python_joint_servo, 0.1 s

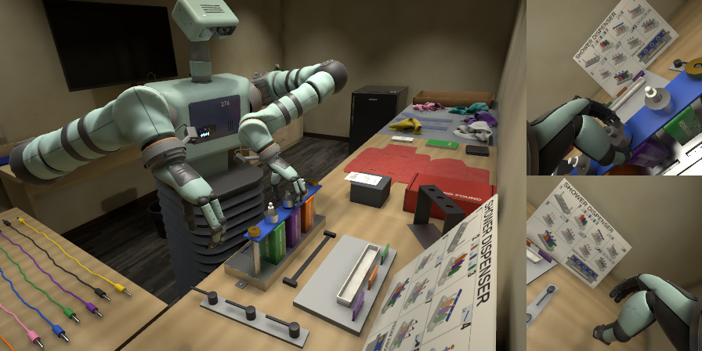R joints 61 72 -31 98 97 -93 58, 569 -328 282, 0 0 -100, 100 9 0, 48, tips 13 9 105, 20 69 105, 6 70 105. L joints 106 28 -94 113 100 -111 167, 423 -10 162, 0 0 -100, -94 -34 0, 41, tips 13 -13 104, 20 -66 105, 5 -66 105. Torso joints 254. Base. Camera 943 -502 544, -72 57 -40, 64 76 -6
right.servo_j([1.066, 1.252, -0.543, 1.702, 1.692, -1.632, 1.011])
right.gripper.move(0.048)
right.move_thumb(0.013, 0.009, 0.105)
right.move_index(0.020, 0.069, 0.105)
right.move_middle(0.006, 0.070, 0.105)
left.servo_j([1.853, 0.485, -1.635, 1.973, 1.752, -1.940, 2.907])
left.gripper.move(0.041)
left.move_thumb(0.013, -0.013, 0.104)
left.move_index(0.020, -0.066, 0.105)
left.move_middle(0.005, -0.066, 0.105)
torso.move(0.254)
base.move(0.000, 0.000, 0.000)

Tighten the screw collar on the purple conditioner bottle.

right.move_middle(0.006, 0.071, 0.105)
left.servo_j([1.849, 0.488, -1.633, 1.976, 1.746, -1.938, 2.898])
left.gripper.move(0.035)
left.move_thumb(0.013, -0.018, 0.104)
left.move_index(0.020, -0.061, 0.105)
left.move_middle(0.005, -0.061, 0.105)
